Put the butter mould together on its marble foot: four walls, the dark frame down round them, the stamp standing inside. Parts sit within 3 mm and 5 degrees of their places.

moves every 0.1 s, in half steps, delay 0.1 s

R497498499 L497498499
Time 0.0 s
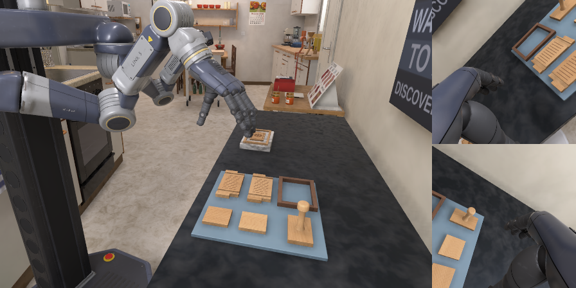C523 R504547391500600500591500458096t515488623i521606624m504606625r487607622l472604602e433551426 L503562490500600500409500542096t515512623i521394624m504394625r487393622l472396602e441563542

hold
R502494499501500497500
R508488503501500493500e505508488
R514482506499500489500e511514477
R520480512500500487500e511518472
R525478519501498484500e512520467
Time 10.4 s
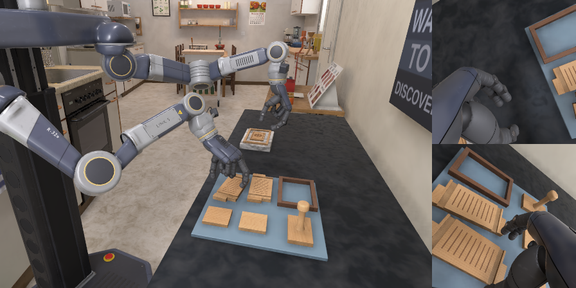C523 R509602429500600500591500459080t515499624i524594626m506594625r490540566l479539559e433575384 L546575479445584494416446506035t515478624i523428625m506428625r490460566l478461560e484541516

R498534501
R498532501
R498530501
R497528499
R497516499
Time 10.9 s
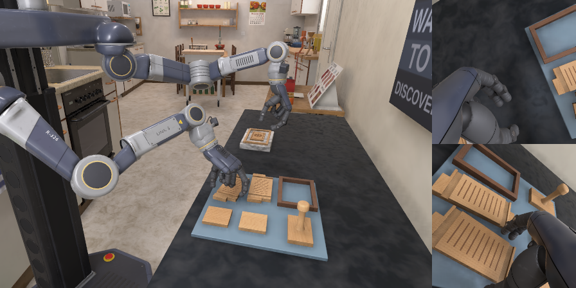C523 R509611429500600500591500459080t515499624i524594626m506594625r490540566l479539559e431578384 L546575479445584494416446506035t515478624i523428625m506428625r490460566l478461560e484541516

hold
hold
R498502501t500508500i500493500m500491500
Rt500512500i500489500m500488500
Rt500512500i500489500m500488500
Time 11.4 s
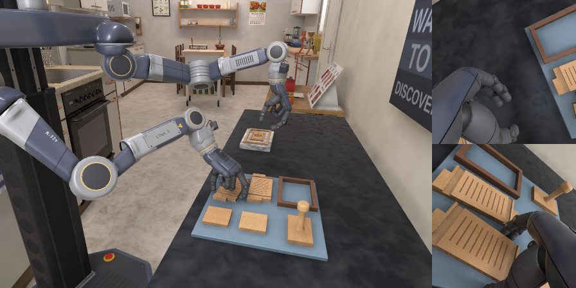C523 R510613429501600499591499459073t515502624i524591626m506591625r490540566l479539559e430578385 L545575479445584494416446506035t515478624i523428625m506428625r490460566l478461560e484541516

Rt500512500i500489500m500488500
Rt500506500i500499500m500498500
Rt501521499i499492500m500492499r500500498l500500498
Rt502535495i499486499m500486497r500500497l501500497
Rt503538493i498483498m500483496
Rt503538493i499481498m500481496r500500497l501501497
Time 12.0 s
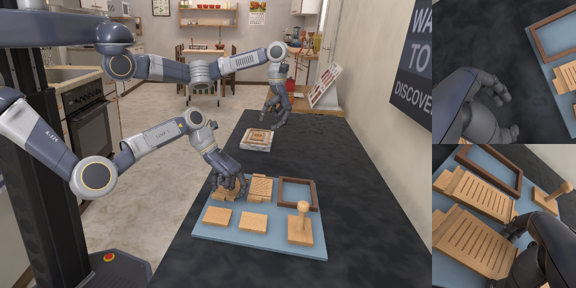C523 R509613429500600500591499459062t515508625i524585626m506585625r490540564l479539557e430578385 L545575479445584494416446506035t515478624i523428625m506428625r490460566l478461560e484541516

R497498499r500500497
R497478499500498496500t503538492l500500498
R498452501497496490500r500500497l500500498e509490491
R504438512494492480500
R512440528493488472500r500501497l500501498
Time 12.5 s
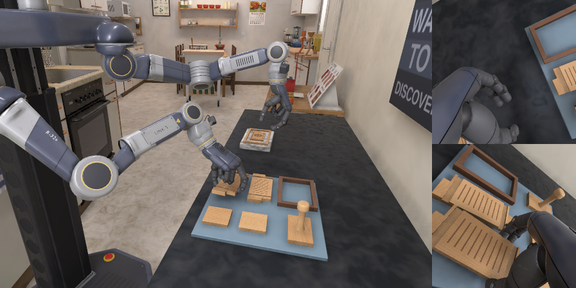C523 R510606430506600498592494461061t515508625i524585626m507585625r490540560l479540554e431578384 L546575479445583494416446506035t515478624i523428625m506428625r490460566l478461560e484541516

R518458540491486469500
R525472548491486469500
R528478551490486467500t503537492r499501498l500501499
R527478549490486467500
R525480548492486466500
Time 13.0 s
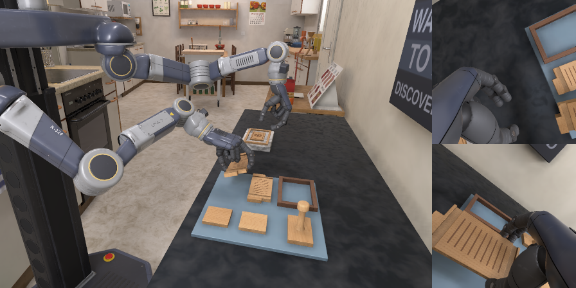C523 R518597441535593492590464475062t515508625i524585626m507585625r490542557l478541552e433575387 L546575479445584494416446506035t515478624i523428625m506428625r490460566l478461560e484541516

R525480548492486466500r500502499l500501499
R526480547492486466500
R527480549490486467500e511482521
R527482549490486467500e514478522
R526482547492484466500
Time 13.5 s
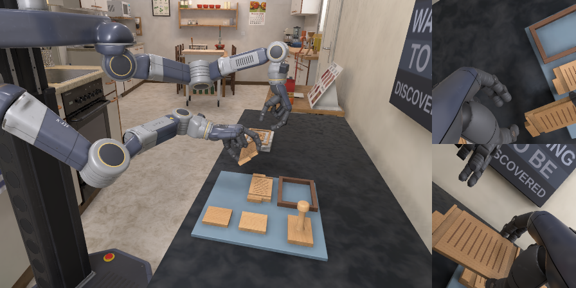C523 R527591455563577490577436491062t515508624i524585626m507585625r490543556l478542551e435572392 L546575479445584494416446506035t515478624i523428625m506428625r490460566l478461560e484541516

R525482545492484466500
R524482542491486469500
R520484535494490474500
R513488525495492482500
R506492512
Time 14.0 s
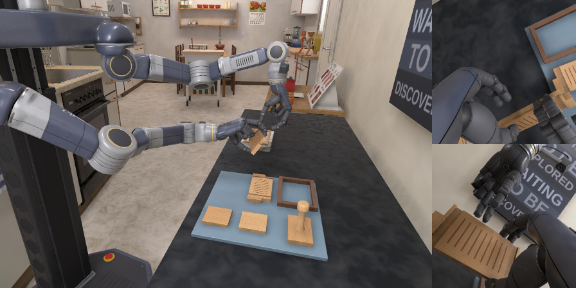C523 R535587467582557494557418505062t515508624i524585626m507585625r490543556l478542551e437567400 L546575479445584494416446506035t515478624i523428625m506428625r490460566l478461560e484541516

R499496503501498497500
hold
hold
hold
hold
L487516497498504501500t500496500i500504500m500504500e494510505
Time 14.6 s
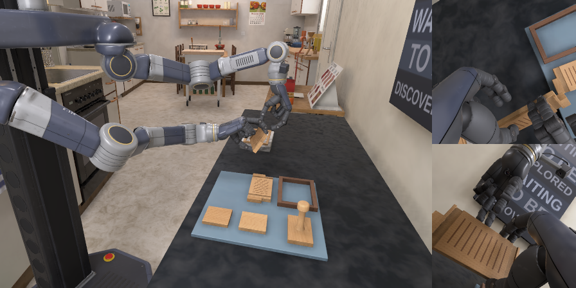C523 R535586468584555495555417506062t515508624i524585626m507585625r490543556l478542551e437566402 L546575479445584494416446506035t515478624i523428625m506428625r490460566l478461560e484541516

L479536495498508501500e489520510
L476540497t500496500i500504500m500504500
L476532497t500497500i500504500m500504500
L483518497t500497500i500504500m500504500
Rt504537493i498481498m499481496 Lt500497500i500504500m500504500
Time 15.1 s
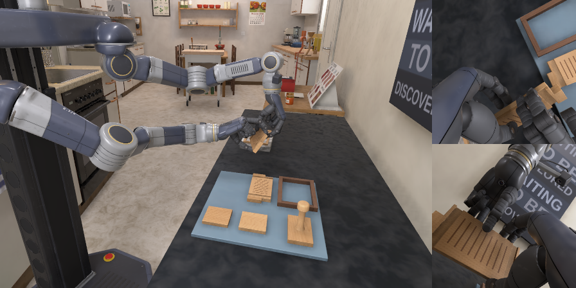C523 R535586468584555495555417506062t515508624i524585626m507585625r490543556l478542551e437566402 L541584479445583495417445509025t515473624i523434625m506433625r490460566l478461560e481546519

Lt500497500i500504500m500504500
Lt500497500i500504500m500504500
Lt500497500i500505500m500504500
Lt500497500i500505500m500504500
Lt500496500i500505500m500504500
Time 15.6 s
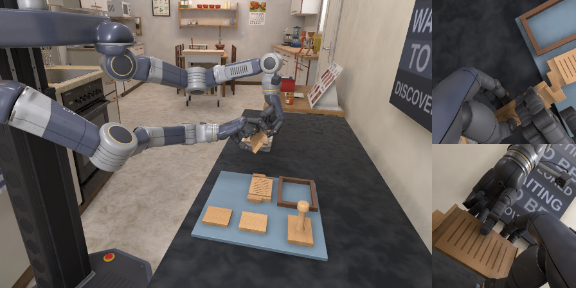C523 R535586468584555495555417506062t516508625i524585626m506584625r490543556l478542551e437566402 L541584479445583495417445509014t515469624i524441625m506440625r490460566l478461560e480547519

Li500503500m500504500
Lt500496500i500499500m500504500
Lt500499500i500502500m501500500
Rt502529496i499486499m500486498 Lt500495499i499505499m500501499r500500499l501500499
Rt500510500i500495500m500495500 L497496499t500491497i499507498m500504498r500500497l501500497
R497496499t500499500i500501500m500501500 Lt501489496i499507497m499505497
Rt500498500i500502500m500502500 Lr500500497l501500497
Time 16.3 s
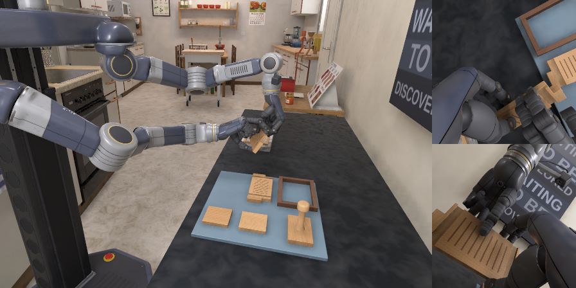C523 R535586468584555495555417506062t516507625i524585626m506585625r490543556l478542551e437566402 L541584479445583495417445509009t515466624i524443626m506443625r490460565l479461559e480547519

Rt500498500i500503500m500503500 Lt501488497i498508498m500506498r500500497l501500497
Rt500497500i500504500m500504500
R495496498t500493500i500508500m500507500r500498504l500498503 Lr500500497l500500498
R478486500500502504500t499495500i500504500m500505500r500499503l501497505 Lm499505498r500499497l500500498
R461476498501504511500t499498500r500498507l501497505 L496496502
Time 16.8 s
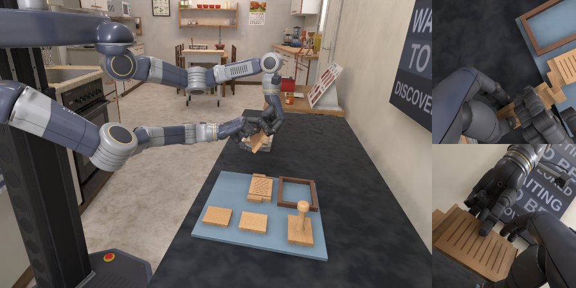C523 R535586468584555495555417506074t516502625i524591626m506590625r490543556l478542551e437566402 L541584479445583495417445509008t515466625i523444626m507444625r490460560l479461555e480547519

R462480483505506518500t499501500r500499504l501499504 L500496518500502496500t501488496i499507497r500499498l500499498
R476490465506508526500t500502500r500500504l500500504 L507496539502504490500
R491504455506508533500r500500502 L511498562503506483500r500499498
R503512449507508535500t500501500r500500502 L516498575505508479500
R509516446507508532500 L516498584504508478500r499499499l500499499e468502539
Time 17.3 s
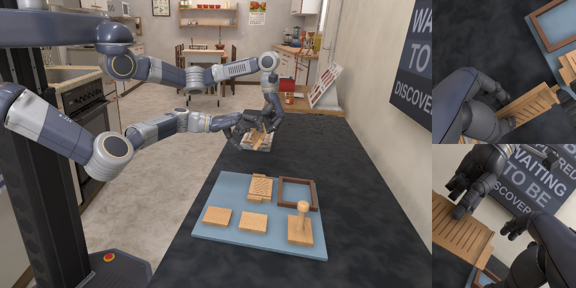C523 R528583463573568493568427500077t515500625i524592626m506593625r490541563l478539558e436570395 L542583485449586497414449510008t515466624i524444626m506444625r490459558l479460552e477547523

R510518445507508532500r500500502l501500501 L517496586506508477500e464502539
R509518444507510535500r500499501 L515496587506508477500e464506534
R509518444507510535500r500499501 L517496586504510478500e465506529
R510520445507508532500 L517498586503510476500e466510526
R509520446507508532500 L517498586505508475500e467510524
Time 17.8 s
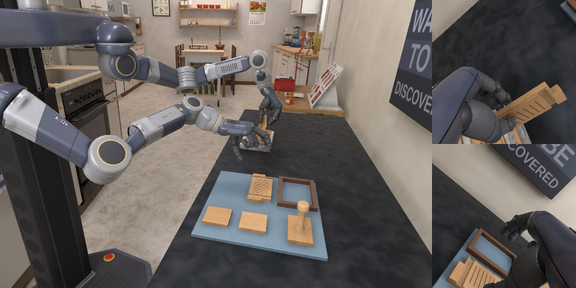C523 R530590447544590493589456489077t515501625i524592626m506593625r490540566l479539560e438569389 L549584511470595505406470516008t515466624i524444626m506444625r490458556l478459551e468548533

R509520444506508533500 L515498587506508477500e470508520
R510520445506508533500 L514498585506508477500e474510515
R510522445507510532500 L513506579506508477500e475514513
R509524451506510530500 L512514568504508478500
R504530469506506524500 L506524542503506480500
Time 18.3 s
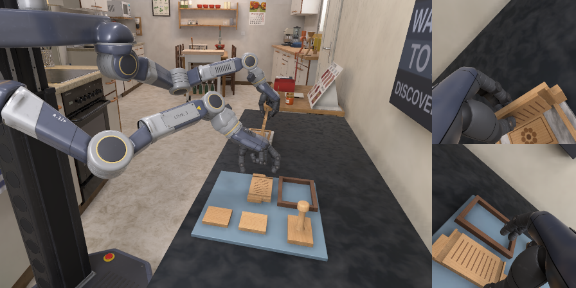C523 R532596434517599497597483481077t515501625i524592626m506593625r490540566l479539560e441564387 L554584532490599511403488522008t515466624i524444626m506444625r490458556l478459551e459551538

R500532487504504516500 L498530514503504485500
R499520494502502508500 L496518502
L497504499501502497500
R497500499
hold
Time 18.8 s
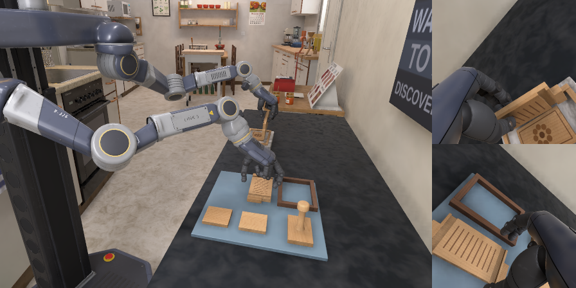C523 R533603428499600500597501476077t515501625i524592626m506593625r490540566l479539560e442561389 L556590540504599513404500527008t515466624i524444626m506444625r490458556l478459551e455557538

hold
hold
hold
L498494496
hold
L497496499
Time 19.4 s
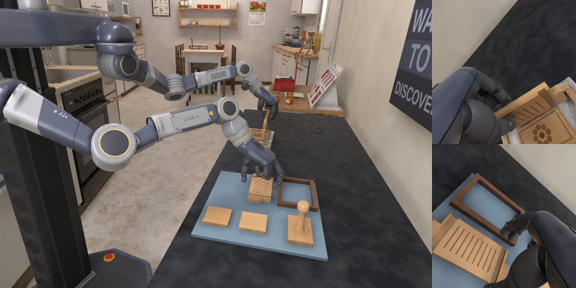C523 R533603428500600500597500476077t515501625i524592626m506593625r490540566l479539560e442562389 L556590540504599513404500527008t515466624i524444626m506444625r490458556l478459551e455557538

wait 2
R497510499 L500498500497500499500
R497524499 L502502499496498497500
R499532498 L501508497
R498532496 L499510498499500498500
R496528497 L497512499
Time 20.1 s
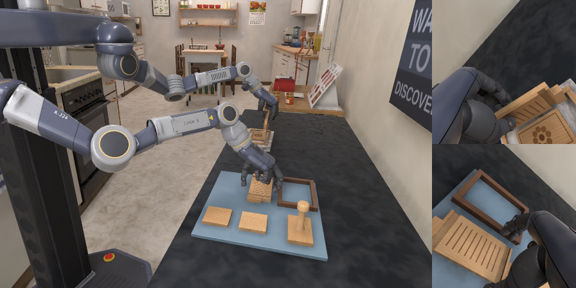C523 R533608428500600500597500476077t515501625i524592626m506593625r490540566l479539560e442563390 L557591540505599512403501526008t515466624i524444626m506444625r490458556l478459551e455558538

R496526497 L496512497
R497514499 L496508497
R497504499 L499504498
L500504496
L501504493
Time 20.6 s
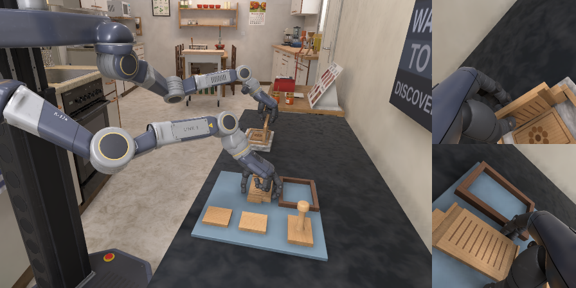C523 R533613428500600500597500476077t515501625i524592626m506592625r490540566l479539560e441564390 L557594540505599511404502526008t515466624i524444626m506444625r490458556l478459551e454560537

L503504496496500500500
Rm501501500 L502508504490500503500
L500510509488500504500
L500510509487500505500
L499508507487500502500
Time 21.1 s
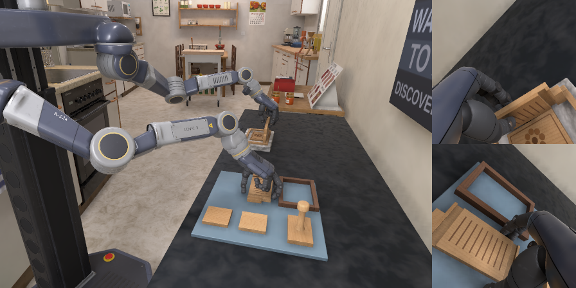C523 R533613428500600500597499476076t515501625i524592626m506592625r490540566l479539560e441564390 L558597540504600507404502526008t515466624i524444626m506444625r490458556l478459551e456560536

L498508505489500501500
L499504503494500501500
Rm501502501
hold
Lt503488496r500499499
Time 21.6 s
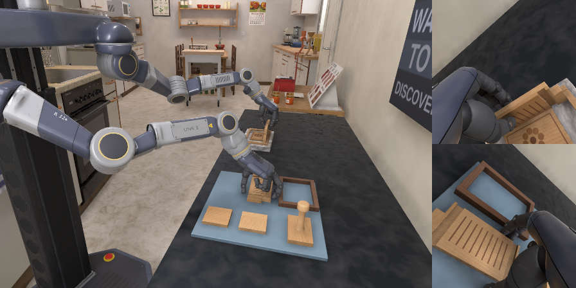C523 R533613428500600500597499476076t515501625i524592626m506592625r490540566l479539560e441564390 L558599541502600498404502526008t515466624i524444626m506444625r490458556l478459551e458559535

hold
hold
L498500501
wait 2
R497500499t500503500i500497500m500497501 Lt501491497i499505498m500504498
R498498501t500511500i500489500m500488500 L498498501t500497499i500502499m500501499
Rt500511500 Lt500501500i500499500m500499500
Rt500511500i500490500m500488500 Lt500502500i500498500m500498500
Rt500506500i499499500m500498500 Lt500503500i500497500m500496500
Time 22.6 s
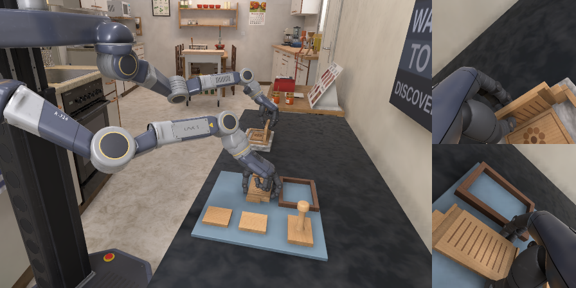C523 R533613428500600500597500476064t515506625i524586626m507586626r490540566l479539560e441564391 L558599541502600498404502526010t516467624i524443626m506443625r490457556l478459551e458559535

Rt501520498i499493499m499492498r500500498l500500498 L496494497t500504500i500496500m500495500
Rt502534495i498486499m499486497r500500497 L496472497497504499500t500511500i500486500m500487500r500502504l500500503
R496496497t502537493i499483498m499483496r500500497l501500497 L495450496496510497500i500486500m500488500r500501504l500501503
R496474497502496499500t502537492i499480498m500480496r500500497 L488436477493518495500t500506500m500491500r500502507l501502506e502476513
R496450497506492495500r500500497l501500497e502498474 L480436456490526494500e498486510
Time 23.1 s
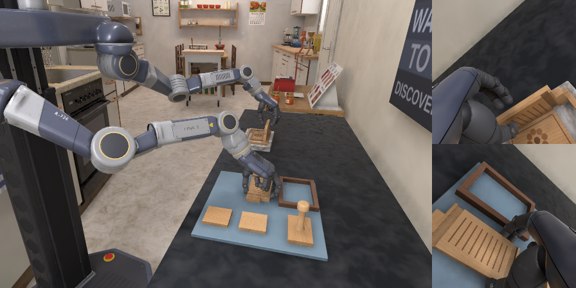C523 R533612428500600500597500476062t515509625i524586625m506586625r490540563l479539558e441564390 L558594541502600496404503529032t516477624i524431626m506431625r490459559l478459553e459557536

R495436496511486490500r500500497 L474446437487530493500r500500504l500500503e496502502
R495436494513478486500i498480498r500500497l500500498 L470458423487532491500r500500502l500500502e494516496
R495446494515474486500r500501497l500500498 L468464420485532492500i500501500r500500502e495518494
R493458495517474485500 L470464419485532492500r500500502e499512494
R494466496519472484500r500501498l500501498 L470464419485532492500l501500501
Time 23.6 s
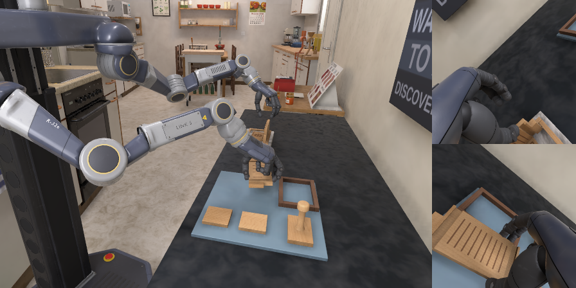C523 R533599428507599509599494489062t515509624i524585625m507585625r490540559l479539554e439567380 L553581526507599486415513551037t515479624i524427626m506427625r490459564l478460558e456558537

R495468496519472484500 L468464420485532492500r500500501
R495468494519474484500 L470466419487532491500
R495466494518474482500t503537492r499501499l500501499 L470464419487532491500
R495468496516472483500 L470464419485532492500e513506486
R495468496517472485500 L470464419485532492500e516502487
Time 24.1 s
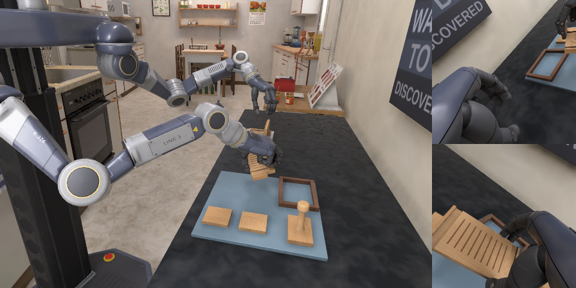C523 R532589427518594530596477514062t515509624i524585625m507585625r490541557l479541552e433574371 L544571501508595469438529573037t515479624i524428626m506427625r490460566l479461559e457562534

R495468494519472484500r500502499l500501499 L470466419487532493500
R495468494519474484500 L470466419487532491500
R496468493517474485500 L470464419485532492500
R495468496517472485500 L470464419485532492500
R495466496519472484500 L471466421487532491500e528498477
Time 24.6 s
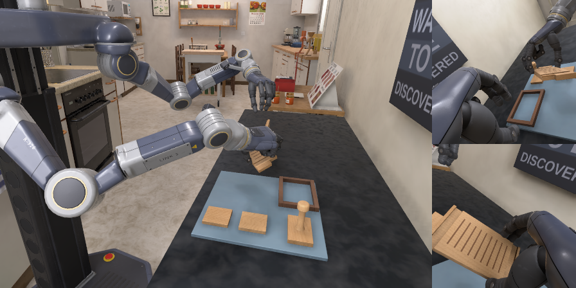C523 R532581427522584549585459533061t515509624i524585625m507585625r490543556l478542551e431575366 L536561478504589455465543583037t515479624i524428626m506427625r490460566l479461559e462564529

R495468496519472484500 L471466421487532491500e530494476
R495468496519472484500 L470464419487532491500e534496469
R496468497516474483500 L472464418485532492500e536496464
R498470496516474483500 L473468420487532491500e535494462
R496470497517474485500 L474476426487530493500e532496461
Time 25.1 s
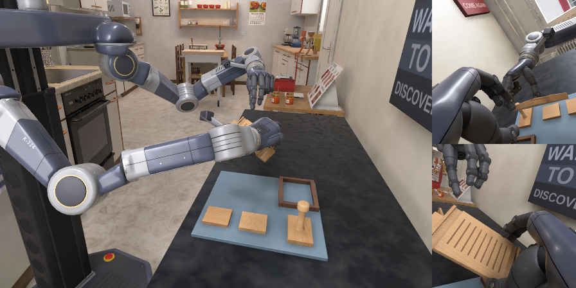C523 R532572426519572567567441545061t515509624i524585625m507585625r490543556l478542551e433573367 L529552456495583444495556583037t515479624i524428626m506427625r490460566l479461559e470564521

R496476497514480488500 L480496443490522494500e521504467
R496482497509486491500 L487514462493516495500e511510474
R496488500504492495500 L492512479495508498500e505508484
hold
L497498499500500500500
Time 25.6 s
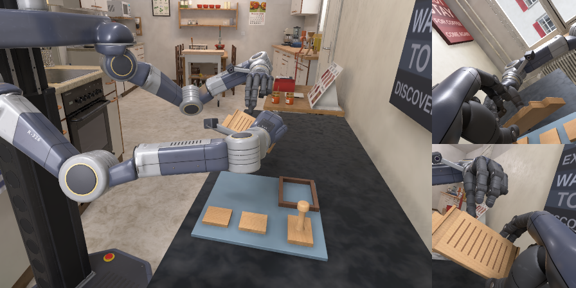C523 R531566426513562577553430548061t515509624i524585625m507585625r490543556l478542551e438567370 L525551442488578439513562577037t515479624i524428626m506427625r490460566l479461559e475565514

hold
hold
hold
L496518488496504497500t500495500i500506500m500505500
L495536478495506496500
Rt504537492 L494538471496504497500i500506500m500505500
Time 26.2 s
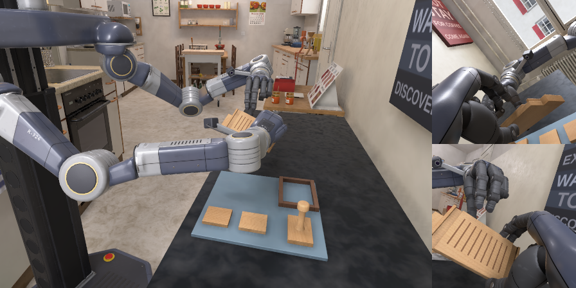C523 R531566426513563577553430548061t515509624i524585625m507585625r490543556l478542551e438567370 L524554441487577438515563576032t516477624i524431626m506430625r490460566l479461559e475566513

L493530472t499496500i500506500m500505500
L492518484t499496500i500506500m500505500
Lt500496500i500506500m500505500
L497498499t500496500i499507500m500505500
Lt500496500i499507500m500505500
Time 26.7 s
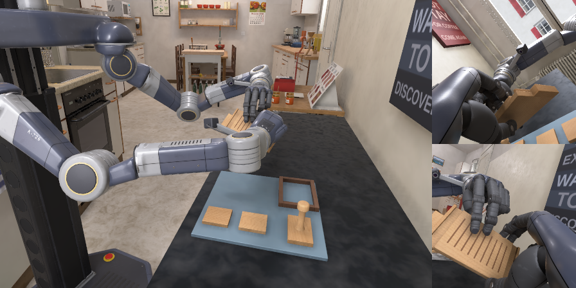C523 R531566426513563577553430548061t516509624i524585625m507585625r490543556l478542551e438567370 L524559436487577437517564575019t515471624i524439626m506437625r490460566l479461559e473570510

Lt500496500i500507499m500505500
Lt500496500i500506499m500505500
Lt500501500i500501499m500505500
Lm500505500
Lt500494499i499503499m500501499
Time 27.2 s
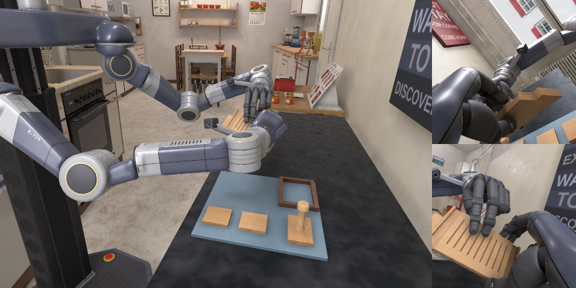C523 R531566426513563577553430548061t516509624i524585625m507585625r490543556l478542551e438567370 L524559436487577437516564575010t515470625i524445626m506444626r490460566l479461559e473570510

Lt501488497i499506499m500502498r500500498l500500499
Rt502529496i499485499m499485498 Lt501485496i499507498m500503497r500500497l500500497
Rt501510500i500495500m500495500 Lt501486496i498508497m500505497
R496496497t500499500i500501500m500501500 L497498499r500500497l501500497
Rt500498500i500502500m500502500 L497496499r500500497
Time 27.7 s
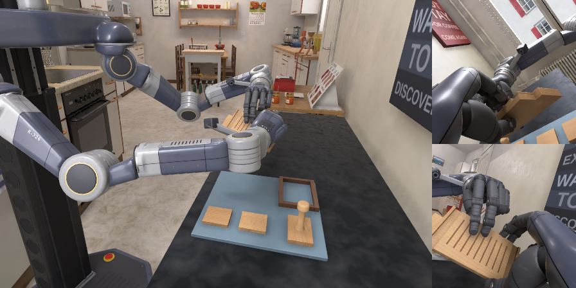C523 R531566426513563577553430548063t516507625i524586626m507585626r490543556l478542551e438567370 L524559436487577437516564575008t515468625i524446626m507444625r490460563l479461557e473570510

Rt500498500i500504500m500503500 Ll501499498
Rt500497500i500504500m500504500 Lr500500497l500500498
R496496497t500492500i500508500m500508500r500498504l500498504
R494488488498502501500t500494500i500504500m500506500l500499503 Lt502486496r500499497l500500498
R491478473497506504500t500497500m500502500r500498507l501498506 L496498502
